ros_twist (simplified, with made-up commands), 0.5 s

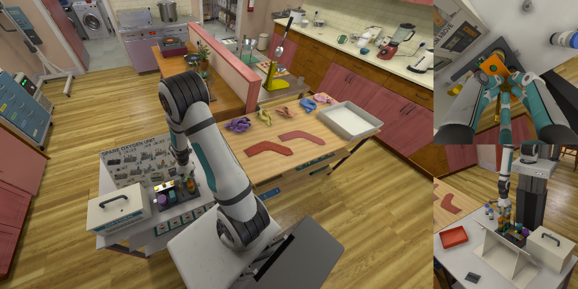R 474 -13 170, 0 0 -100, -97 26 0, 21, tips 0 -19 146, 18 -5 146, 11 16 147, -11 15 147, -18 -6 147. Base. Camera 3 139 1018, 50 -40 -77, -62 -79 0

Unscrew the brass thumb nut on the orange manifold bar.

twist: {linear: {x: 0.000, y: -0.001, z: 0.005}, angular: {x: 0.00, y: 0.01, z: -0.35}}
gripper: {position: 0.029}
thumb: {thumb_x: 0.000, thumb_y: -0.010, thumb_z: -0.001}
index: {index_x: 0.009, index_y: -0.003, index_z: -0.001}
middle: {middle_x: 0.005, middle_y: 0.008, middle_z: -0.003}
ring: {ring_x: -0.006, ring_y: 0.008, ring_z: -0.003}
little: {little_x: -0.010, little_y: -0.001, little_z: 0.000}
cmd_vel: {linear: {x: 0.000, y: 0.000}, angular: {z: 0.000}}
